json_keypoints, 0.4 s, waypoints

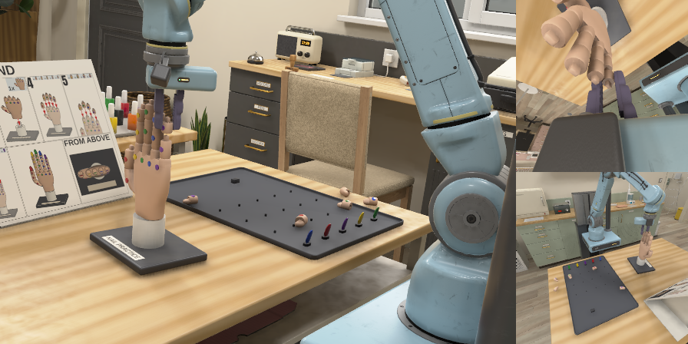R 522 159 234, 0 0 -100, -57 -82 0, 16. Base. Camera -269 901 466, 60 -75 -27, -76 -64 10
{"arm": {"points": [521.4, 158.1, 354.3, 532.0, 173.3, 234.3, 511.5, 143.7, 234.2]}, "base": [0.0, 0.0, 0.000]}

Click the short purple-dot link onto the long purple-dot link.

{"arm": {"points": [521.0, 158.3, 346.9, 526.9, 167.2, 227.0, 516.0, 150.3, 226.9]}, "base": [0.0, -0.1, 0.000]}
